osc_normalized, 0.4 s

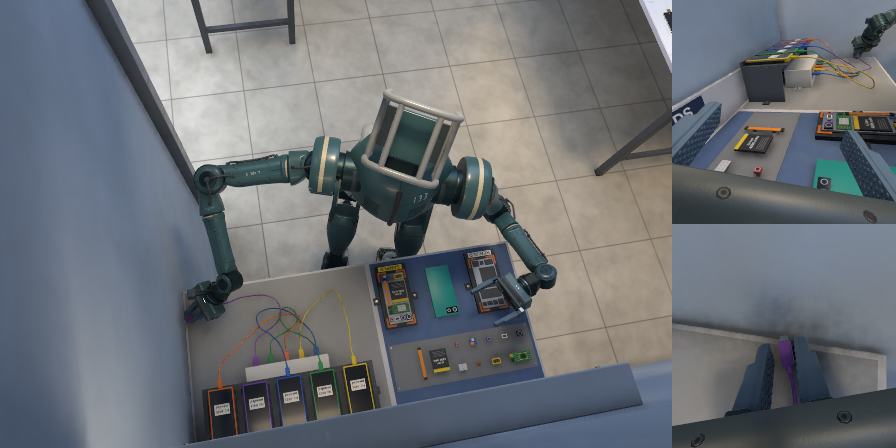R 480 -564 879, 46 -59 -66, -78 -62 1, 20. L 349 320 1000, 55 -83 -7, -80 -50 -35, 110. Base. Camera 690 -162 2515, -33 0 -94, -13 99 5

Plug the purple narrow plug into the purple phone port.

[0.029, -0.038, -0.076, 0.000, 0.000, 0.000, 0.63, 0.000, 0.000, 0.000, 0.000, 0.000, 0.000, -1.00, 0.000, 0.000, 0.000]
